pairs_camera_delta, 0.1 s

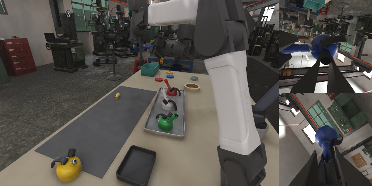R 59 -222 699, -78 -31 54, -32 94 9, 36. L -7 -239 696, -1 -18 98, -100 -4 -2, 18. Camera 363, 1 -90 -43

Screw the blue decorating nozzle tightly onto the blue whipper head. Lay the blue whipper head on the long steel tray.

R: position x=-1 y=-1 z=+0 rotation rx=+17.7 ry=+7.0 rz=-12.3 | L: position x=+0 y=+0 z=+0 grip=-10
